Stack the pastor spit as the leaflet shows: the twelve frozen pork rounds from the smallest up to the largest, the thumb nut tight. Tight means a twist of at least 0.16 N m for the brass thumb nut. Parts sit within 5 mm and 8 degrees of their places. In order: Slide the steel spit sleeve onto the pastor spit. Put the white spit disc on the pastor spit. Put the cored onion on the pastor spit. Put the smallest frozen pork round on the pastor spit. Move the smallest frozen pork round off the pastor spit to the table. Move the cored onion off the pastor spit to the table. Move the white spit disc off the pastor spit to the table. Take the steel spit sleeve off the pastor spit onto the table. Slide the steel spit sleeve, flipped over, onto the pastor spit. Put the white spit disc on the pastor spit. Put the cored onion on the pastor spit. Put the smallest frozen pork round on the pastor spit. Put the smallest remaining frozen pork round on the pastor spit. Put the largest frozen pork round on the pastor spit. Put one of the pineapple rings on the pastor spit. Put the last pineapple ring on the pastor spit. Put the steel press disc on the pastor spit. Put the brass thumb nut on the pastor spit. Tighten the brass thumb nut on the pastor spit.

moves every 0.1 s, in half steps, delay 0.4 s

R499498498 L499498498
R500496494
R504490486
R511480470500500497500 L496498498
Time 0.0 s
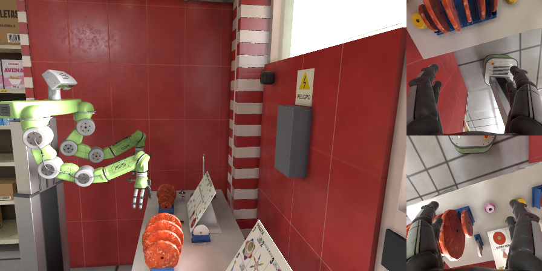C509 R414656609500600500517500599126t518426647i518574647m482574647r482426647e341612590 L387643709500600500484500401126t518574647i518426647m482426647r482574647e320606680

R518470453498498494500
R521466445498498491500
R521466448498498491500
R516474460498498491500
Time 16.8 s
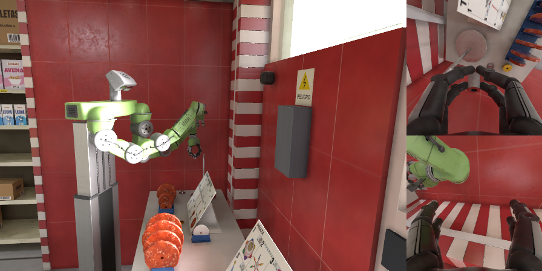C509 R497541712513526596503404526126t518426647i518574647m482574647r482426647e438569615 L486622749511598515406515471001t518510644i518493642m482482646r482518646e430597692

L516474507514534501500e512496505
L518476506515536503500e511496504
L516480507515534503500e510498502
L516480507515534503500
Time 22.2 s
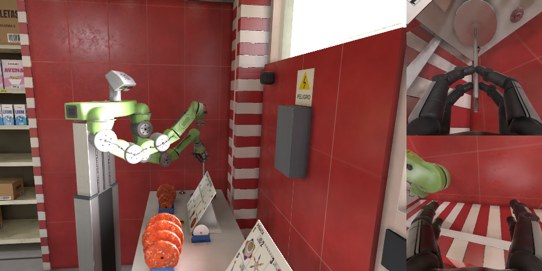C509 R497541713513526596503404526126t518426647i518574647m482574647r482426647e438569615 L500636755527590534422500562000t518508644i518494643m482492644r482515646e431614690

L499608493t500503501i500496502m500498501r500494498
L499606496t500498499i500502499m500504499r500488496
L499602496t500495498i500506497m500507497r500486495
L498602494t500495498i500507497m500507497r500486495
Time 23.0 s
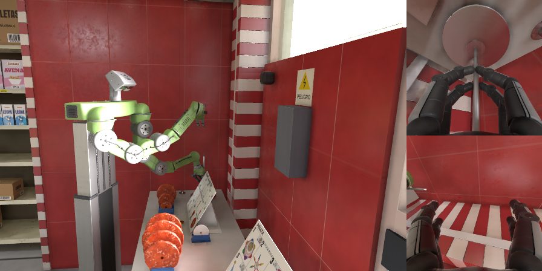C509 R497541712513526596504404526126t518426647i518574647m482574647r482426647e438569615 L501680755527590534422500562000t518508643i518494642m482492643r482515646e424628684

L496544493t500501500i500498500m500499500r500493498
L498524494t500504501i500496501m500496501r500497499
L499512496t500511502i500489502m500489502r500505500
L499512496t500516502i500484502m500484502r500510500
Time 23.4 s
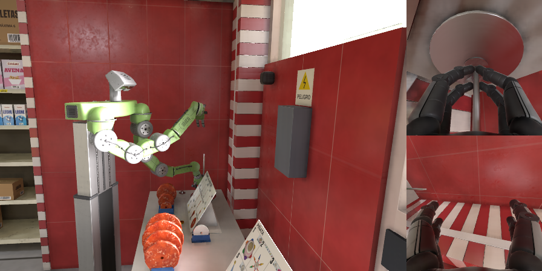C509 R497541712513526596504404526126t518426647i518574647m482574647r482426647e438569615 L501697755527590534422500562000t518509644i518493644m482492644r482515646e425631685

Lt500516502i500487501m500487501r500510500
Lt500515502
L497508500t500511502i500494501
Li500493502r500501500
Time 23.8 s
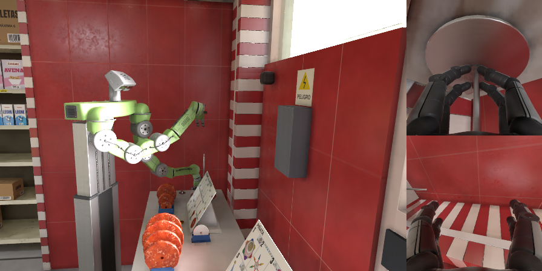C509 R497541712513526596503403526126t518426647i518574647m482574647r482426647e438569615 L501703755527590535422500562013t518513644i518484646m482484646r482519646e425631685

Lt500509502i500492502
L496506498i500491502
L493496495i500490502
L488484489t501507502i500491502
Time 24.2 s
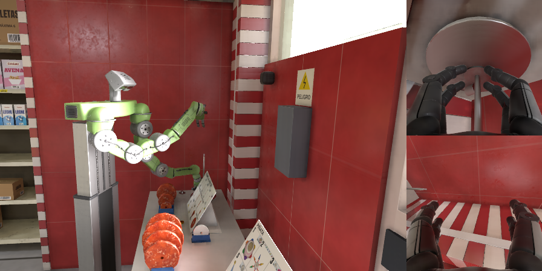C509 R497541712513526596504404526126t518426647i518574647m482574647r482426647e438569615 L501703754527590534422500563030t518525645i518478645m482474647r482527646e425631685

L481460484t500497500i500502500m500504499r500496499
L473438478t500490498i500513498m500509498r500491498e472508477
L462420477t500487497i500517496m500513497r500488497e465506475
L451412479t500497500i500502500m500502501r500498501e464502473
L443408483t500497501i500501502m500500502r500500502
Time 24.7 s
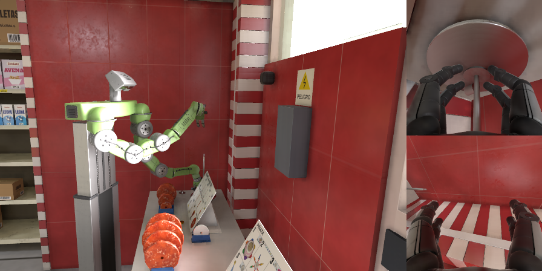C509 R498541712513526596504404526126t518426647i518574647m482574647r482426647e438569615 L500702754527590534422500563047t518533647i518470647m482474647r482527646e424632684

L442410484t500498501i500499502r500501502
L448410476497500500500t500496501
L459410464496502501500t500498500i500504499m500504499r500496499
L479416444494506502500t500494498i500509497m500509497r500490497
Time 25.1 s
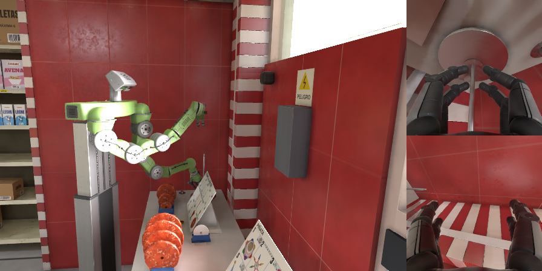C509 R497541712513526596503404526126t518426647i518574647m482574647r482426647e438569615 L493687749528590535422500563023t518522645i518483645m482484645r482517645e416633678

L502426425490510503500t500499500i500499500m500499500r500501500
L517440412487512503500r500503501
L526450407488512505500
L530460403488512505500
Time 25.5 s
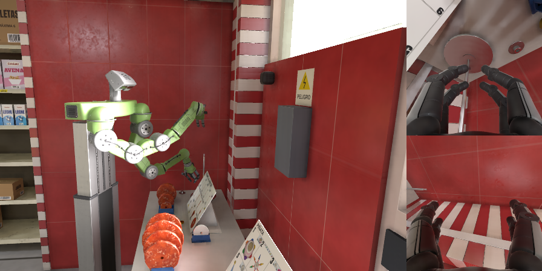C509 R497541712513526596504404526126t518426647i518574647m482574647r482426647e438569615 L483670745528590534422501563022t518520647i518482647m482482647r482519647e409631672

L530466400488512505500
L531472397488514505500
L529476396488514505500
L528480394490514506500
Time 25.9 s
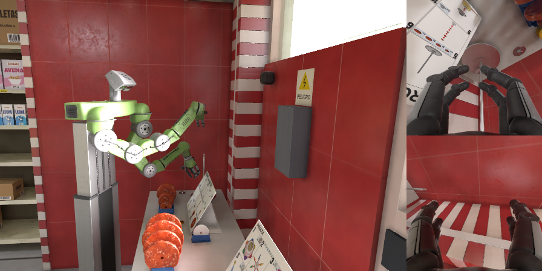C509 R497541712513526596504404526126t518426647i518574647m482574647r482426647e438569615 L485655726529592525427504569020t518518647i518482646m482482646r482517646e408626670

L527482393490514506500
L524486393490514506500
L521490392491516508500e523486490
L520492391494516508500e528490489
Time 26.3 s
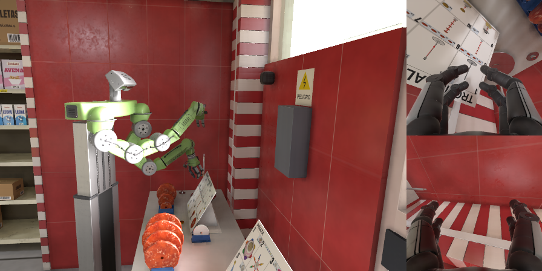C509 R497541712513526596504404526126t518426647i518574647m482574647r482426647e438569615 L491649708528595517433506574021t518518647i518481646m482482647r482518646e410622669

L517496391494516508500
L514498390494516508500
L510502389494516508500
L507504388495518507500
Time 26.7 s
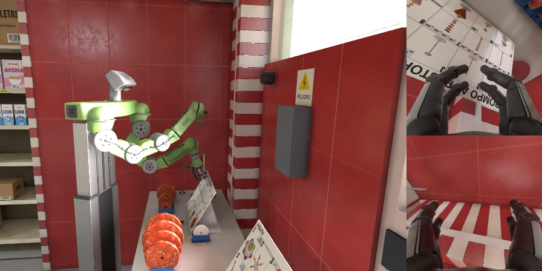C509 R497541712513526596504404526126t518426647i518574647m482574647r482426647e438569615 L497646685524597509440508580021t518518647i518481646m482482647r482518646e413618667

L504508388495518507500
L501512391497518508500
L498516391497518508500
L496522390499520508500
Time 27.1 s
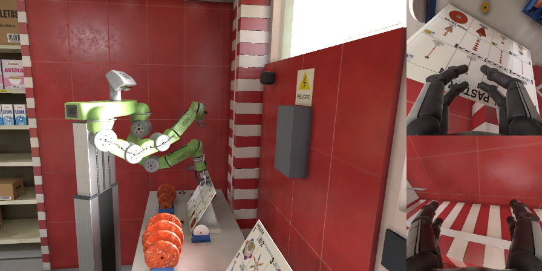C509 R497541712513526596504404526126t518426647i518574647m482574647r482426647e438569615 L501646659518598502451507587021t518518647i518481646m482482647r482518646e419615663

L493528393501522507500
L491534397501522507500
L491542400500520506500
L490552406501520504500
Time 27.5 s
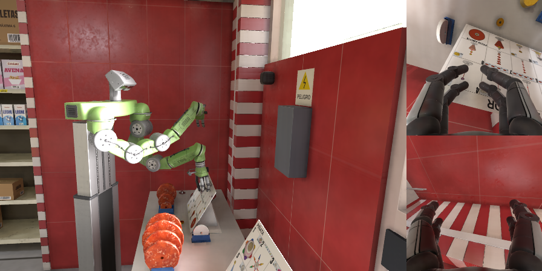C509 R497541712513526596504404526126t518426647i518574647m482574647r482426647e438569615 L501648639513599499460506592021t518518647i518481646m482482647r482518646e424612658

L489560417501520504500
L492562438501516502500
L495558460500510500500
L497542479500506500500
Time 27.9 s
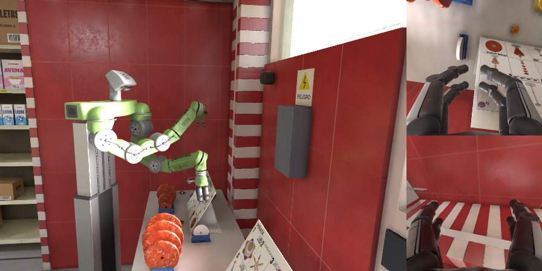C509 R497541712513526596504404526126t518426647i518574647m482574647r482426647e438569615 L500655617507600499475503597021t518518647i518481646m482482647r482518646e430612649

L498526491
L499512498
L497504500
hold
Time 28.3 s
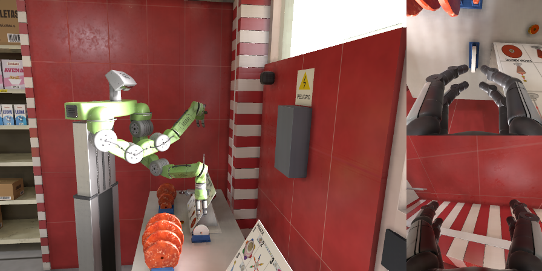C509 R497541712513526596504404526126t518426647i518574647m482574647r482426647e438569615 L499670600503600501487500599021t518518647i518481646m482482647r482518646e433615643

hold
L497510500
L497524503
L492540507
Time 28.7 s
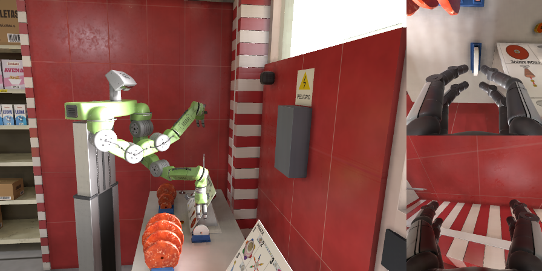C509 R497541712513526596504404526126t518426647i518574647m482574647r482426647e438569615 L499673599503600500489500599021t518518647i518481646m482482647r482518646e433616642

L491550508
L494548505
L497538503
L497530500
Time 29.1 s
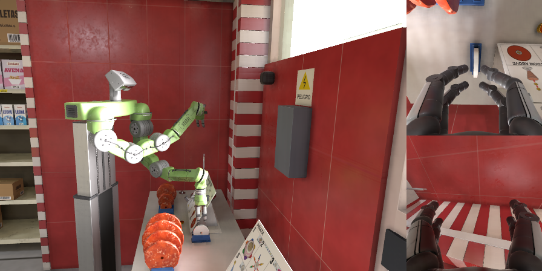C509 R497541712513526596504404526126t518426647i518574647m482574647r482426647e438569615 L499677600503600500489500599021t518518647i518481646m482482647r482518646e433617643

L497526500t500498500i500502500m500502500r500498500
L499518498t500496499i500504499m500505499r500496499
L499510498t500498500i500502500m500502500r500499500
L499502498
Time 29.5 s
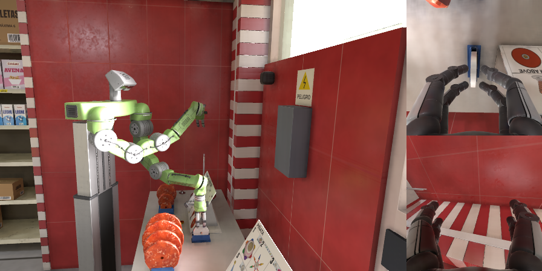C509 R497541712513526596504404526126t518426647i518574647m482574647r482426647e438569615 L498687601503600500489500599021t518518647i518481646m482482647r482518646e432620644

hold
hold
hold
L499500498t500495500i500504500m500505500r500496500
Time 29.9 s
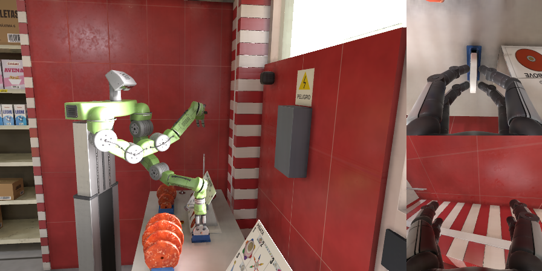C509 R497541712513526596504404526126t518426647i518574647m482574647r482426647e438569615 L498690601503600500489500599016t518516646i518484646m482484646r482516646e432621644

L499502498
Lt500495500i500505500m500505500r500495500
Lt500499500i500505500m500501500r500495500
Lt500498499i500502499m500502499r500499499
Lt500486493i500519491m500520490r500482491
Lt500474485i500534479m500536478r500466479e498512501
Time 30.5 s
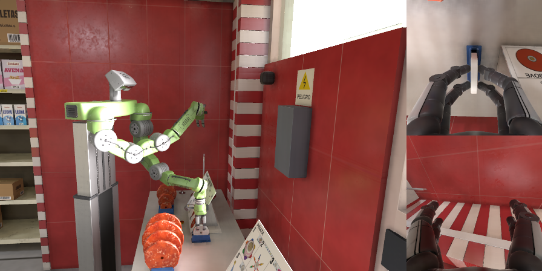C509 R497541712513526596504404526126t518426647i518574647m482574647r482426647e438569615 L498691601503600500489500599010t518512647i518486647m482487647r482513646e432622644

R497498497 Lt500467478i500543468m500544467r500457468
R502496490500500497500 L497486500t500468479m500543468r500458469
R510492481498502494500 L496472498t500469480r500459470
R523486465495504491500 L497448497497500500500
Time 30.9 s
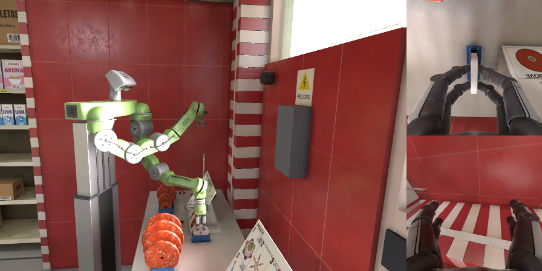C509 R497541712513526596504404526126t518426647i518574647m482574647r482426647e438569615 L498691601503600500489500599007t518511647i518488646m482488646r482512646e432622644

R535480449493506485500 L502428493493498498500
R543478434489506481500 L511418485483496499500
R548476427487508479500 L520416477473492499500
R548476424487508482500 L526412475467490499500e513486512
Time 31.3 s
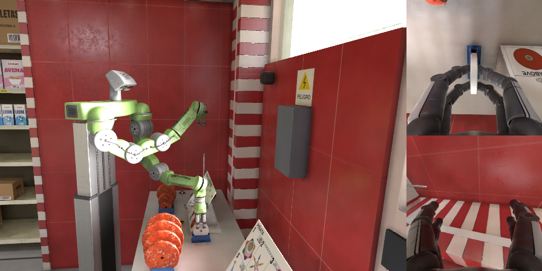C509 R500540710515527595501404527126t518426647i518574647m482574647r482426647e438569614 L498687601503600500489500599005t519510645i518489646m482489646r482510645e432622644

R544476428487508482500 L530410477463490497500e516488513
R535480436488508484500 L533412480463490497500e516488513
R524482448491506487500 L534414481464490494500
R514490464493504492500 L535422486465490493500
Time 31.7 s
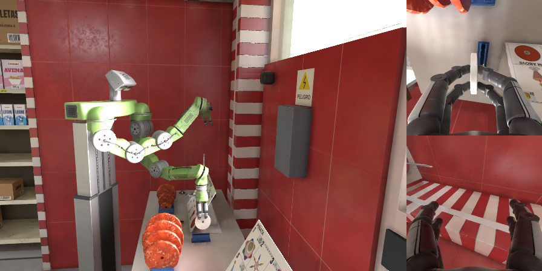C509 R510536696524532592490407535126t518426647i518574647m482574647r482426647e442565609 L501670597505599485485516598005t519509645i518489646m482489646r482510645e432618646

R506492479496502495500 L538428489465490490500
L539436493465488490500
L540442497465488490500
L541450502467486489500
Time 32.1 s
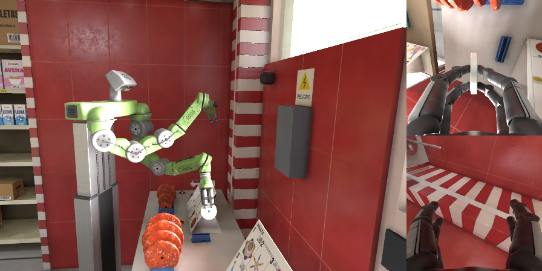C509 R518532683531536588482411542126t518426647i518574647m482574647r482426647e445561604 L509652592510591460479541589005t519509645i518489646m482489646r482510645e435616648

L542454506467486486500
L540462510467486486500
L541468515467486486500
R497498497 L541476520469484485500
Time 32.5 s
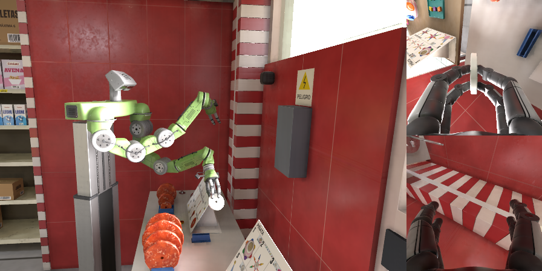C509 R519532682532537587481412544126t518426647i518574647m482574647r482426647e446560603 L518638591521577440475564573005t519509645i518489646m482489646r482510645e436615652

L542478527469484485500
L539480533470484484500
L534480534473484484500
L522482526480488489500
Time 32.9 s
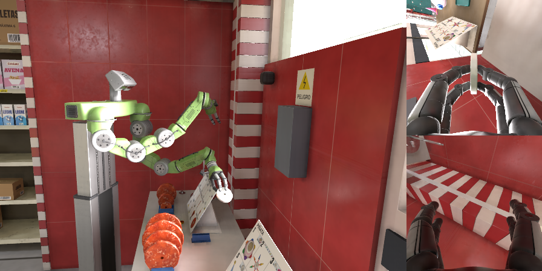C509 R519532682532537587481412544126t518426647i518574647m482574647r482426647e446560603 L528630593534558426476581553005t519509645i518489646m482489646r482510645e436618656

L510482515488492495500
L502490506495496497500
hold
L497498497
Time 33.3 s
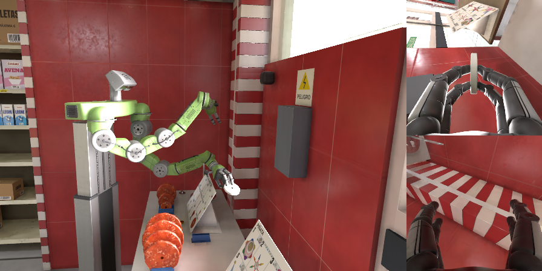C509 R519532682532537587481412544126t518426647i518574647m482574647r482426647e446560602 L537625600548538421480592533005t519509645i518489646m482489646r482510645e434622660

R496498498
B499501501
B494505508
B484512522
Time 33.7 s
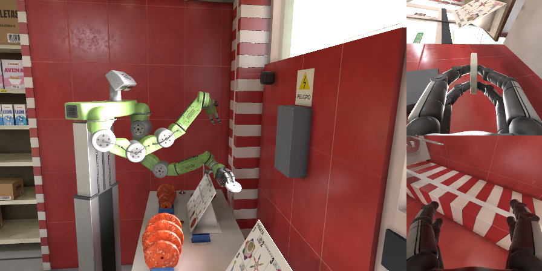C509 R519532682532537587481412544126t518426647i518574647m482574647r482426647e446560602 L538624602551534421481594528005t519509645i518489646m482489646r482510645e433623661

B471520538
B461527552
B453531561
B450534566
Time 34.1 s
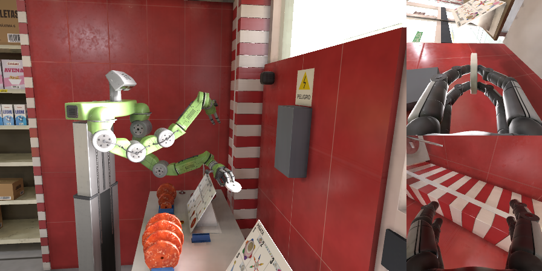C509 R518532684531536588481412543126t518426647i518574647m482574647r482426647e445560604 L538624605552535422481594529005t519509645i518489646m482489646r482510645e432623662

B450533565
B454531561
B460526552
B470520540
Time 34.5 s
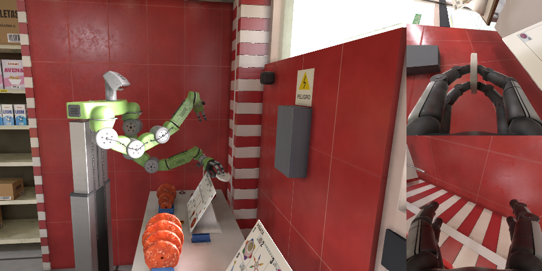C509 R490532724516537592474412540126t518426647i518574647m482574647r482426647e434560629 L524624648564534431477594525005t519509645i518489646m482489646r482510645e412623684

B482512525
hold
hold
hold
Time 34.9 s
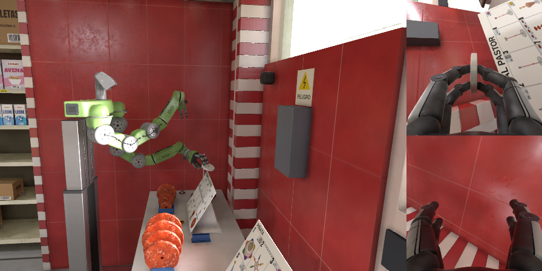C509 R459532758502537593468412536126t518426647i518574647m482574647r482426647e417560657 L503623688574534441473594521005t519509645i518489646m482489646r482510645e385623709

hold
hold
hold
hold
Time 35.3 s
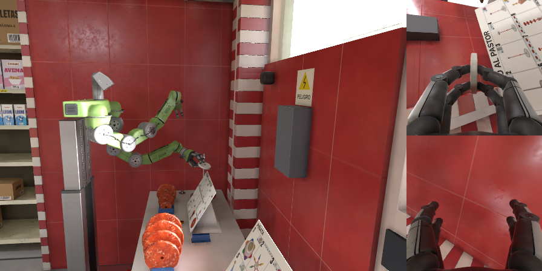C509 R450532764498536593467412534126t518426647i518574647m482574647r482426647e411560664 L498624697576534445472594520005t519509645i518489646m482489646r482510645e378623713

hold
hold
R511496485501502502500 L501498504500496497500
R517492480501506504500 L497494521498490494500
